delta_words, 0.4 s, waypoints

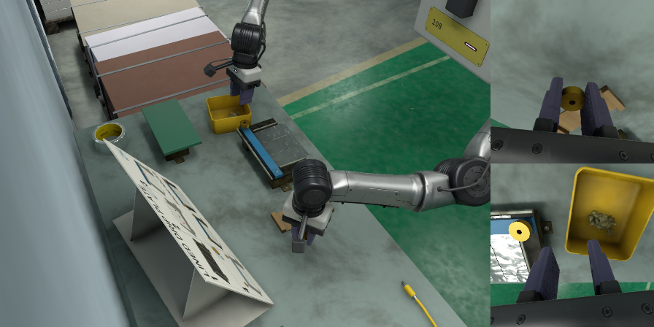R -24 819 1045, -11 99 -9, -55 1 84, 36. L 122 873 608, 0 100 0, -89 0 45, 24. Base. Camera 1806, -1 72 69, 100 1 0

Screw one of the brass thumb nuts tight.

R right 10 down 5 near 66 tipaway 5 ccw 3 tipright 6 L left 24 up 17 away 89 ccw 24 close 24 B499500500
